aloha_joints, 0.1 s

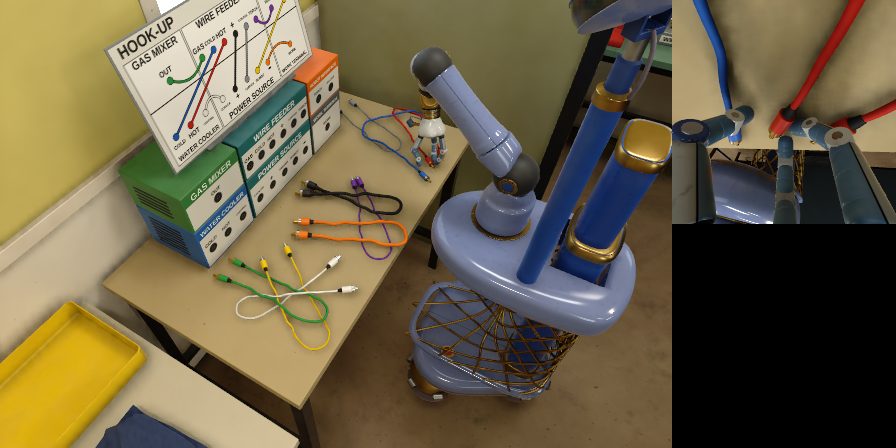R joints 2 49 -46 109 -142 -64 -115, 348 -207 818, -25 25 -93, -70 -71 0, 33, tips 0 -45 146, 11 9 146, -11 9 146. Torso joints 500. Base. Camera -34 956 1911, 36 -53 -76, -85 -52 -4
[0.040, 0.849, -0.810, 1.899, -2.484, -1.116, -2.011, 0.23, 0.000, -0.045, 0.146, 0.011, 0.009, 0.146, -0.011, 0.009, 0.146, 0.500, 0.000, 0.000, 0.000]

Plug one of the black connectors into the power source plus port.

[0.040, 0.850, -0.810, 1.898, -2.484, -1.116, -2.010, 0.20, 0.000, -0.044, 0.146, 0.010, 0.006, 0.146, -0.010, 0.007, 0.146, 0.500, 0.000, 0.000, 0.000]
